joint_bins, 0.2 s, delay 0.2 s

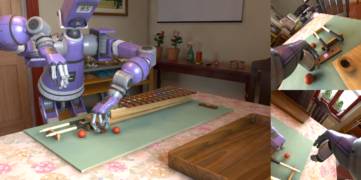R joints 146 62 -101 110 79 -67 43, 559 -231 243, 0 0 -100, 99 15 0, 36, tips 15 21 125, 23 73 126, 6 73 125, -10 40 66. L joints 115 22 -100 84 102 -42 -29, 532 -55 29, 0 0 -100, -13 99 0, 23, tips 15 -27 124, 24 -65 125, 6 -65 125, -10 -41 60. Torso joints 330. Base. Camera 1517 -528 448, -82 53 -23, 55 84 0

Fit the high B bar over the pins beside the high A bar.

128 128 128 128 128 128 128 97 128 128 128 128 128 128 128 128 128 128 128 128 128 120 130 105 141 122 110 20 128 127 128 128 128 128 128 129 128 128 128 128 128 128 128 128
